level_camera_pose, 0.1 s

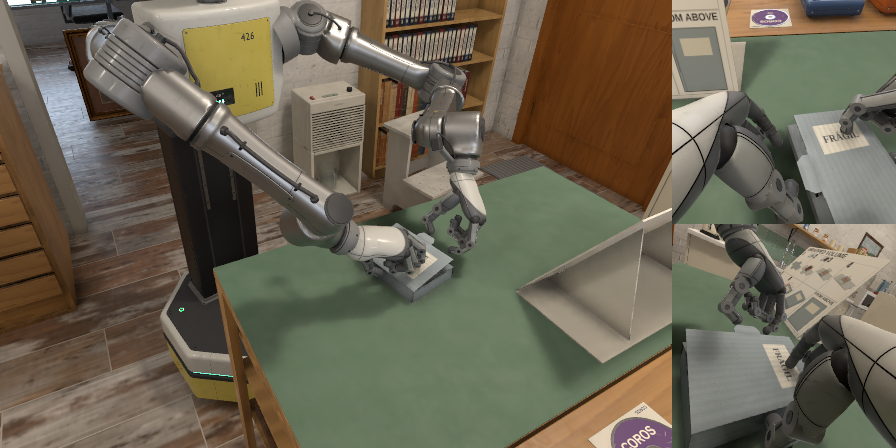R 130 594 682, 34 91 23, 94 -33 -6, 39, tips 13 12 128, 16 88 128, 7 47 80, -11 43 71. L 222 584 752, -51 84 -16, -63 -24 74, 27, tips 15 -21 122, 17 -81 124, 7 -47 80, -11 -43 71. Base. Camera 630, 1 58 81, 100 -2 0
R533648421534591523594467494039t500500500i500500500m500500500r500500500 L556646438449584484437476574027t500500500i500500500m500500500r500500500 B500500500

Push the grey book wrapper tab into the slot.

R532649421533591523594468494038t500501500 L556646436451587490434471569026r500500501
